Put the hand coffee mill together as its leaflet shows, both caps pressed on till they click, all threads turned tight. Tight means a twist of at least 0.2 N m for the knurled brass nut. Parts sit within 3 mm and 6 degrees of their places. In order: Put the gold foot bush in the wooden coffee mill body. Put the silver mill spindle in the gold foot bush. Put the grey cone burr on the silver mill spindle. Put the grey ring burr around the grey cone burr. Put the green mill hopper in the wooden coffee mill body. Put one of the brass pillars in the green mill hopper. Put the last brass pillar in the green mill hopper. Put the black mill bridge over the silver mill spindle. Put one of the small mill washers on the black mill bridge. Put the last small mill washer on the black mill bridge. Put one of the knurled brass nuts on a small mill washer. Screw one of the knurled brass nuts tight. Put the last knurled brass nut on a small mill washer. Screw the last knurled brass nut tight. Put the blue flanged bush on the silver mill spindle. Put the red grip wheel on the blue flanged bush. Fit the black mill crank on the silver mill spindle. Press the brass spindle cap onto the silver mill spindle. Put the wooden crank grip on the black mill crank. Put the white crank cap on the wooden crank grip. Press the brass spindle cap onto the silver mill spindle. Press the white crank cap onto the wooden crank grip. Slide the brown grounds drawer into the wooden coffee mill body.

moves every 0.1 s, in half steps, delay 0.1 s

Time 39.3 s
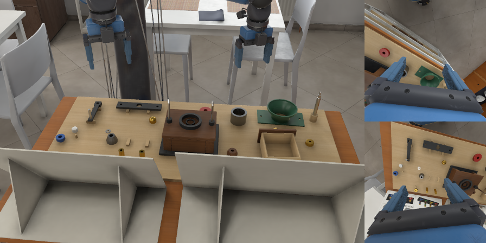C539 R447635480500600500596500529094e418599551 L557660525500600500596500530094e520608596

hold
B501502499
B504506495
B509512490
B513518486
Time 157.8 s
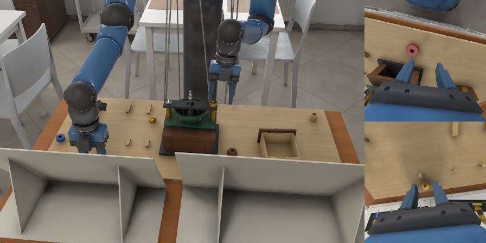C539 R435692438500600500600500491039e449616515 L529681499491598482599507491056e571647577

R500514502
hold
R500500500
R500500500500500500461
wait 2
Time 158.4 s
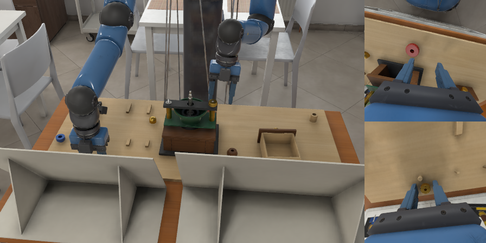C539 R435695438500600500600500491039e449615514 L529681499491598482599507491056e571647577

hold
hold
hold
R500494500
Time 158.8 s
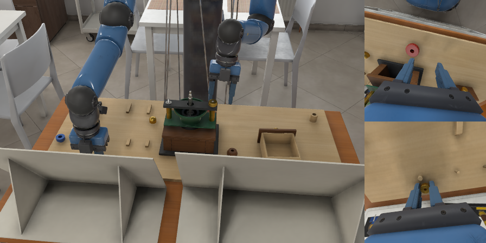C539 R435695438500600500600500491023e449615514 L529681499491598482599507491056e571647577

R500484500
R500474500
R500474502
R500482500
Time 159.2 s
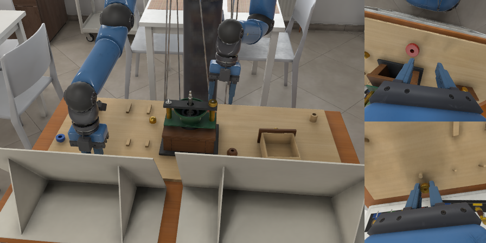C539 R435690438500600500600500491023e449617515 L529681499491598482599507491056e571647577

R500492500
hold
hold
R500498500 L500498502
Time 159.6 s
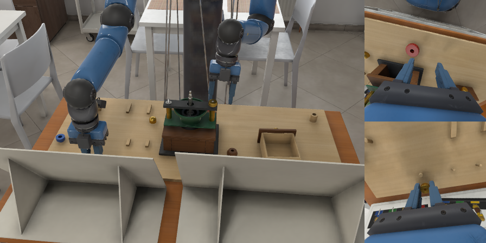C539 R435689438500600500600500491023e449617515 L529681499491598482599507491056e571647577

R500490500e500492502 L500490502e500490500
R500476500e500478502 L500478500e500476500
R500462500e500466502 L500464500e500464498
R500452502e501464504 L500452502e498460498
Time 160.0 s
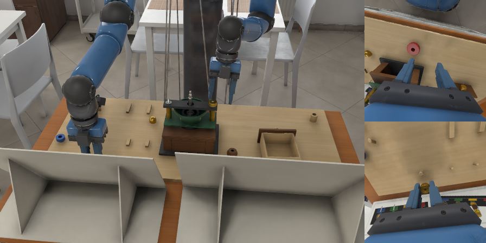C539 R435686438500600500600500491023e449615515 L529677499491598482599507491056e571644577

R500452502e501464504 L500450502e497460496
R500458500e500462502 L500458500e500462498
R500462500e500462500 L500464500e500462498
R500462500e500462500 L500464500e500462500
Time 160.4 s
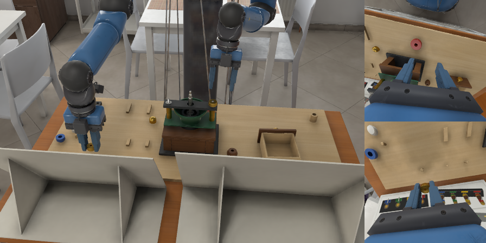C539 R435676438500600500600500491023e449606516 L529667499491598482599507491056e571636576

R500462500e500462502 L500462500e500462500
R500462500e500462502 L500462500e500462500
R500464500e500462502 L500464500e500462500
R500466500e500462500 L502466502e500462502
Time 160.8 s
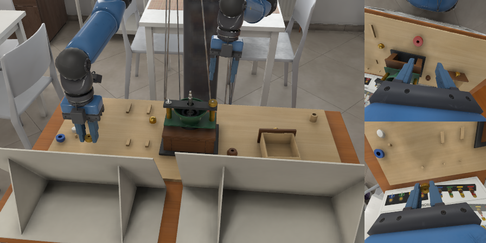C539 R435667438500600500600500491023e449598516 L529659499491598482599507491056e571627576

R500474500e500462500 L502474502e503462504
Re500476500 L500488500e500476500
R502496500 Le500492500
hold
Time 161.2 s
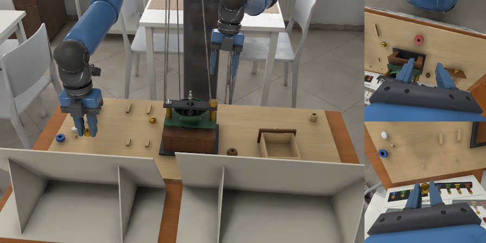C539 R435663438500600500600500491023e449590515 L530655499491598482599507491056e571620577

hold
hold
R521490515498488500500 L509522503506500497500
R546482529498474500500 L519548503513500494500
